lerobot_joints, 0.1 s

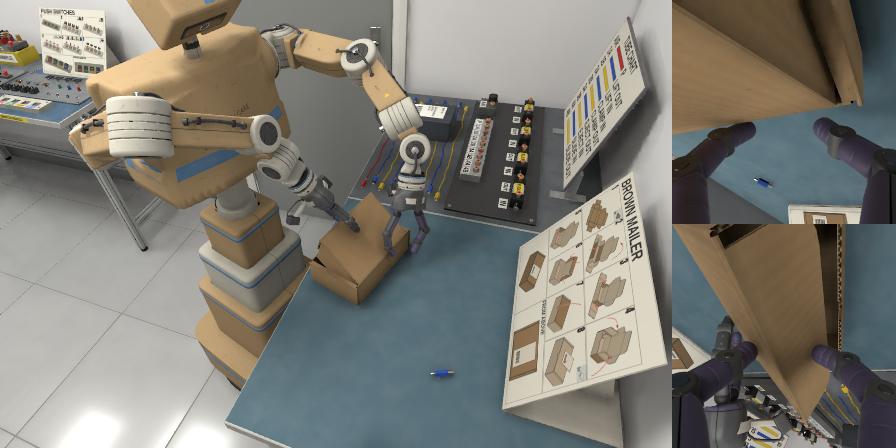R joints 120 9 -121 106 -38 -5 21, 449 -15 977, 37 38 -85, -92 29 -27, 43, tips 0 -29 146, 0 30 147. L joints 97 0 -121 45 -40 32 39, 569 39 910, 17 -44 -88, 45 83 -33, 45, tips 0 32 146, 0 -30 147. Torso joints 491. Base. Camera 896 -559 1643, -48 54 -69, 79 60 -8
{"right_j1.pos": 119.6, "right_j2.pos": 9.2, "right_j3.pos": -120.8, "right_j4.pos": 105.7, "right_j5.pos": -37.6, "right_j6.pos": -4.7, "right_j7.pos": 21.2, "right_grip.pos": 34, "right_thumb_x.pos": 0.0, "right_thumb_y.pos": -29.4, "right_thumb_z.pos": 146.0, "right_index_x.pos": 0.0, "right_index_y.pos": 30.0, "right_index_z.pos": 146.7, "left_j1.pos": 97.3, "left_j2.pos": -0.2, "left_j3.pos": -121.1, "left_j4.pos": 45.2, "left_j5.pos": -39.7, "left_j6.pos": 32.1, "left_j7.pos": 38.9, "left_grip.pos": 36, "left_thumb_x.pos": 0.0, "left_thumb_y.pos": 31.6, "left_thumb_z.pos": 145.6, "left_index_x.pos": 0.0, "left_index_y.pos": -30.5, "left_index_z.pos": 146.7, "t1.pos": 491.0, "forward.pos": 0.0, "left.pos": 0.0, "turn_left.pos": 0.0}

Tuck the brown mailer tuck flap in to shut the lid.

{"right_j1.pos": 118.9, "right_j2.pos": 9.5, "right_j3.pos": -121.0, "right_j4.pos": 104.9, "right_j5.pos": -37.0, "right_j6.pos": -4.2, "right_j7.pos": 20.5, "right_grip.pos": 31, "right_thumb_x.pos": 0.0, "right_thumb_y.pos": -29.3, "right_thumb_z.pos": 146.0, "right_index_x.pos": 0.0, "right_index_y.pos": 26.9, "right_index_z.pos": 146.7, "left_j1.pos": 97.3, "left_j2.pos": -0.2, "left_j3.pos": -121.1, "left_j4.pos": 45.1, "left_j5.pos": -39.7, "left_j6.pos": 32.2, "left_j7.pos": 38.9, "left_grip.pos": 36, "left_thumb_x.pos": 0.0, "left_thumb_y.pos": 31.4, "left_thumb_z.pos": 145.5, "left_index_x.pos": 0.0, "left_index_y.pos": -31.5, "left_index_z.pos": 146.4, "t1.pos": 490.9, "forward.pos": 0.0, "left.pos": 0.1, "turn_left.pos": 0.0}
